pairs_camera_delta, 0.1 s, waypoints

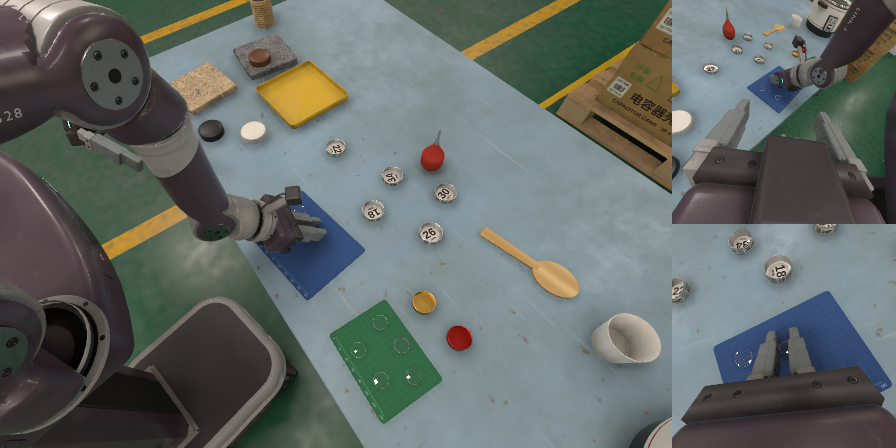R -41 10 696, 65 11 75, 42 78 -47, 17. L -304 -139 591, 86 48 18, -31 76 -57, 94. Camera 627, -5 -50 -87

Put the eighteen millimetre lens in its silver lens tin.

R: position x=+3 y=-6 z=-6 rotation rx=+0.1 ry=-0.1 rz=+0.0 grip=-3 | L: position x=+1 y=+0 z=+0 rotation rx=+0.1 ry=+0.0 rz=+0.0
